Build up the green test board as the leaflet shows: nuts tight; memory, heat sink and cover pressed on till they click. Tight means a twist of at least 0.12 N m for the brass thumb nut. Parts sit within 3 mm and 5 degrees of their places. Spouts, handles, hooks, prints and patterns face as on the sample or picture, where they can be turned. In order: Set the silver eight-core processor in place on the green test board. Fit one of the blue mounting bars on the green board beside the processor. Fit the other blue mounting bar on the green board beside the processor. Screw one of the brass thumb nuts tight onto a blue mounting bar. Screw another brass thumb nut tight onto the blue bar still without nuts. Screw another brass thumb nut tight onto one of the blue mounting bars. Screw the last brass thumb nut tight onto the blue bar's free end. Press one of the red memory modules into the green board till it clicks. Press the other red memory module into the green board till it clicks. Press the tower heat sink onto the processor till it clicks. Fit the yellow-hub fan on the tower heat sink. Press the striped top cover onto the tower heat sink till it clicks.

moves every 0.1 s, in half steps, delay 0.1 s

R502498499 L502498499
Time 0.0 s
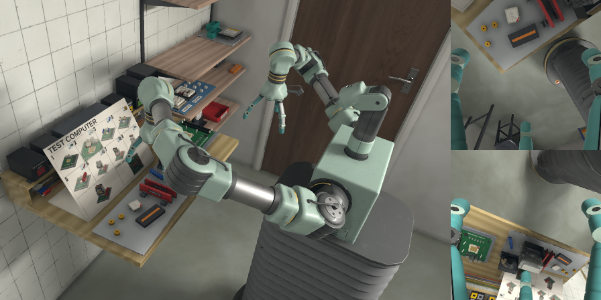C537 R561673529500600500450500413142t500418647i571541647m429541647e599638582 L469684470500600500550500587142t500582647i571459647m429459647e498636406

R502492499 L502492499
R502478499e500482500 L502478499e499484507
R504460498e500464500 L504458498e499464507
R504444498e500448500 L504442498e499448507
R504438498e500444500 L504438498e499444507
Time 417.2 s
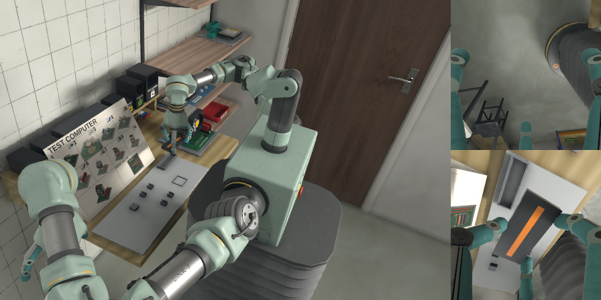C537 R478716543500600499587500450070t500465648i540524647m460524647e540650577 L436679371500600500510500599142t500582647i571459647m429459647e473643316

R527450636502494499500
R525454636502492499500
R525462638500492500500
R526472640500492500500
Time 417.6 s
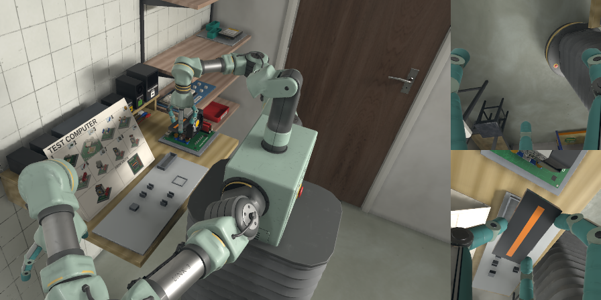C537 R482708568500600499589499454070t500465648i540524647m460524647e553645580 L436679371500600500510500599142t500582647i571459647m429459647e473643316

R528480639500492500500
R527490636
R522504607503494501500
R515516573
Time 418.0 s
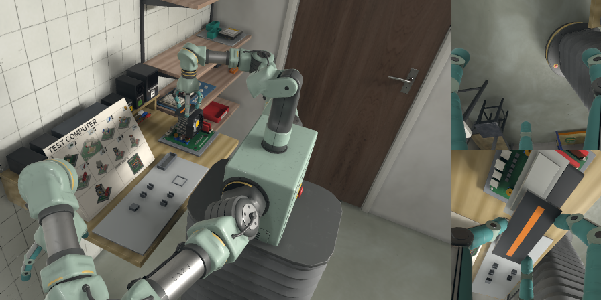C537 R486705588500600498590499457070t500465648i540524647m460524647e556645580 L436679371500600500510500599142t500582647i571459647m429459647e473643316

R511516539
hold
hold
hold
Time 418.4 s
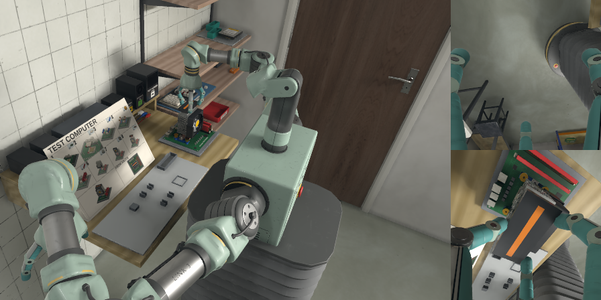C537 R488707598500600499591500459070t500465648i540524647m460524647e556646580 L436679371500600500510500599142t500582647i571459647m429459647e473643316

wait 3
R501498497
hold
R500496496
R501496497
hold
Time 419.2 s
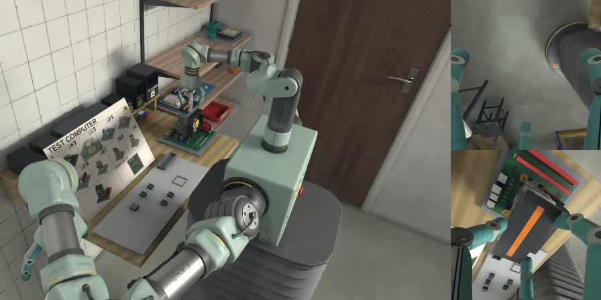C537 R487708598500600500591500459070t500465648i540524647m460524647e556646580 L436679371500600500510500599142t500582647i571459647m429459647e473643316

hold
R502502499e493494498
R504508499
R504512499
R504514499
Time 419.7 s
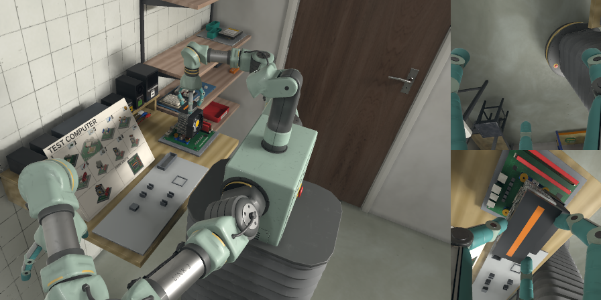C537 R487708598500600500591500459070t500465648i540524647m460524647e556646580 L436679371500600500510500599142t500582647i571459647m429459647e473643316

R504514499
R504512499
hold
hold
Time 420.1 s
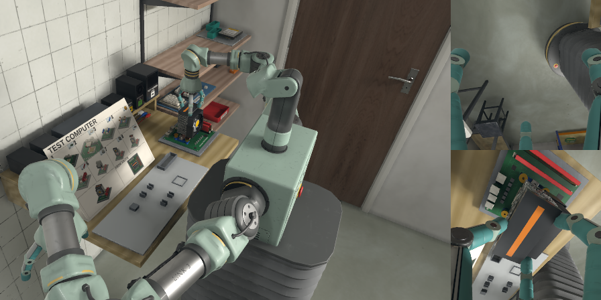C537 R488711598500600500591500459070t500465648i540524647m460524647e556647581 L436679371500600500510500599142t500582647i571459647m429459647e473643316

R501500497
hold
hold
hold
Rt500494500i506504500m494504500
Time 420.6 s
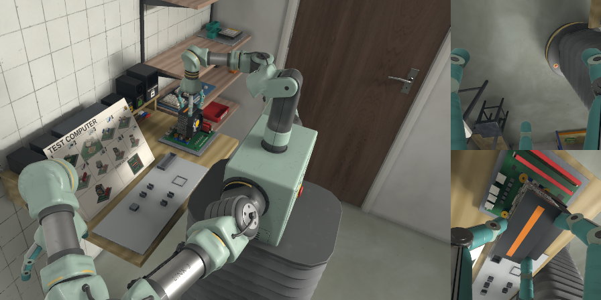C537 R488711597500600500591500459070t500465648i540524647m460524647e556647581 L436679371500600500510500599142t500582647i571459647m429459647e473643316

hold
Rt500494500i506503500m494503500
Ri505502500m494503500
Rt500500499m496501500
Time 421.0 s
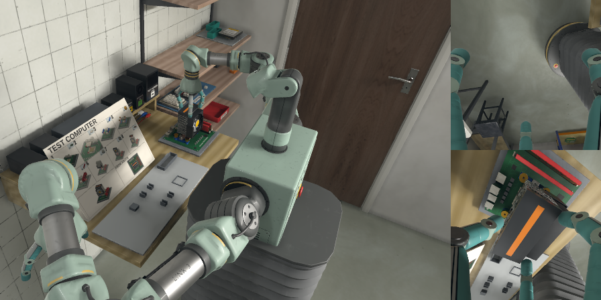C537 R488711597500600500591500459084t500459648i546528647m454528647e556647581 L436679371500600500510500599142t500582647i571459647m429459647e473643316

Ri502500500
Rt500502499
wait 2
R504484499
R504472499
R502472499
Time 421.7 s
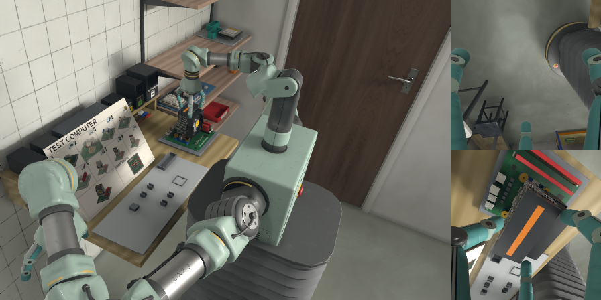C537 R488711597500600500591500459085t500460647i548528647m451528647e556646581 L436679371500600500510500599142t500582647i571459647m429459647e473643316

R502482499
hold
hold
hold
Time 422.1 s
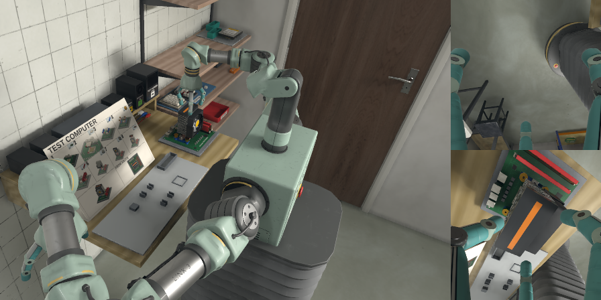C537 R488708597500600500591500459085t500460647i548528647m451528647e556645580 L436679371500600500510500599142t500582647i571459647m429459647e473643316

Rt500509500i493496500m506496500
Rt500512500i490494500m509494500
Rt500513500i490494500m509494500
Rt500511500i490494500m510494500
Rt500506500i490494500m511494500
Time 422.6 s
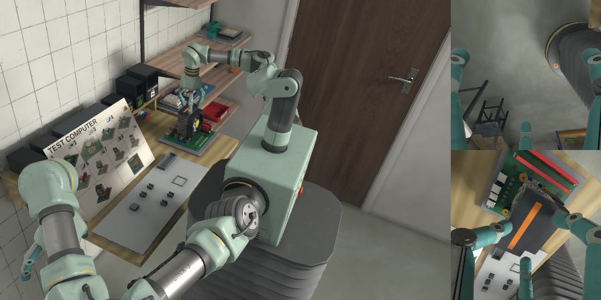C537 R488708597500600500591500459060t500475647i538522647m461522647e556645580 L436679371500600500510500599142t500582647i571459647m429459647e473643316

Rt500504500i489494500m511494500
Ri489494500m511494500
Ri489493500m512493500
Ri492496499m509495499
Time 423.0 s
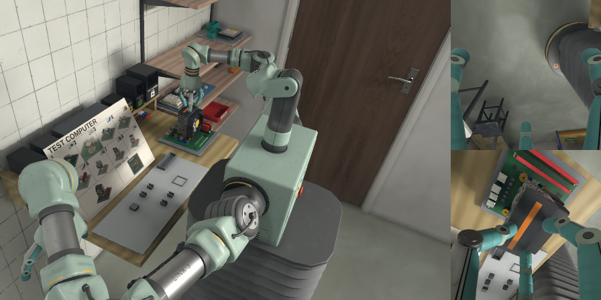C537 R488708597500600500591500459037t500479647i525514647m474515647e556645580 L436679371500600500510500599142t500582647i571459647m429459647e473643316

Rt500508497i490494496m510494496
Rt500500499i496498500m504498500
Rt500505498i492495497m508496497
Rt500510495i486492493m515492493
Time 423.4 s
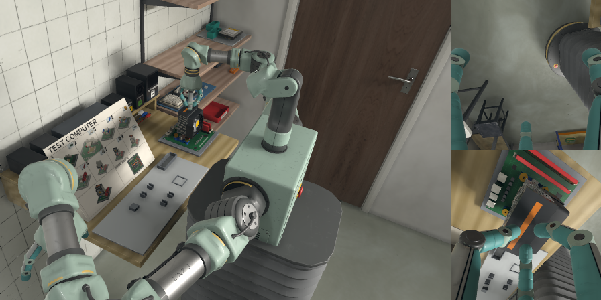C537 R488708597500600500591500459023t500482645i517510646m483510646e556645580 L436679371500600500510500599142t500582647i571459647m429459647e473643316

Rt500497501i501501501m499500501
R500496500
hold
hold
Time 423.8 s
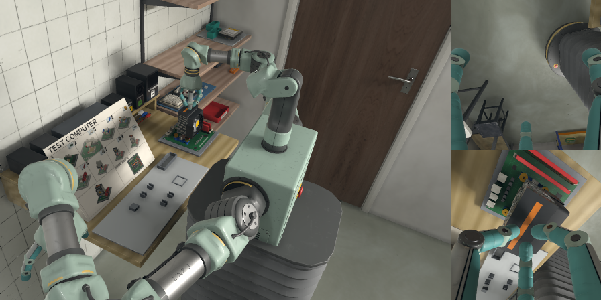C537 R488708597500600500591500459023t500480646i517510646m483509646e556645580 L436679371500600500510500599142t500582647i571459647m429459647e473643316

R503498501
R503498501
R501498502
hold
hold
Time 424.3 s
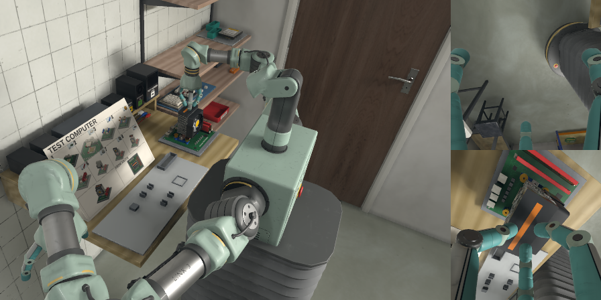C537 R488708598500600500591500459025t500479646i518511646m482510647e556645580 L436679371500600500510500599142t500582647i571459647m429459647e473643316

hold
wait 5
R502500499
R502504499
R502508499
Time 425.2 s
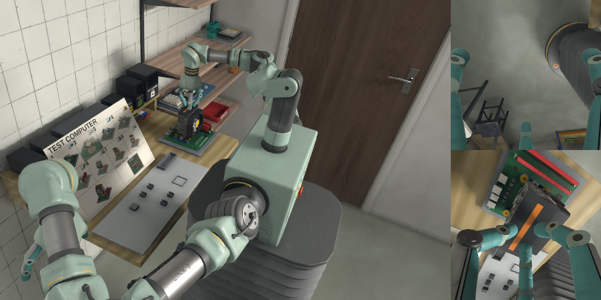C537 R487708598500600500591500459025t500479646i518511646m482510647e556646580 L436679371500600500510500599142t500582647i571459647m429459647e473643316

R502510499
R502510499
R502514499m500501500
R502518499
